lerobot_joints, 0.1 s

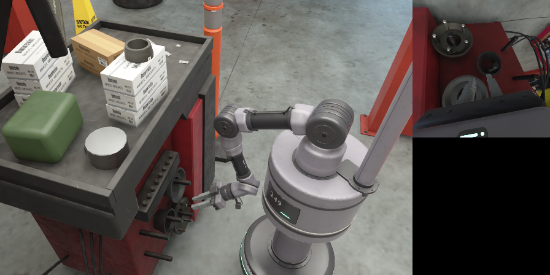R joints 65 107 99 6 -96 20, 293 -330 466, 67 -52 -54, 63 77 4, 32. Torso joints 39. Camera 753 394 1686, -42 -59 -69, -82 57 1
{"j1.pos": 65.5, "j2.pos": 106.5, "j3.pos": 99.0, "j4.pos": 5.8, "j5.pos": -96.5, "j6.pos": 20.2, "grip.pos": 29, "t1.pos": 39.2}

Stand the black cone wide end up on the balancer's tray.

{"j1.pos": 65.5, "j2.pos": 104.9, "j3.pos": 101.3, "j4.pos": 6.2, "j5.pos": -97.2, "j6.pos": 20.3, "grip.pos": 29, "t1.pos": 13.4}
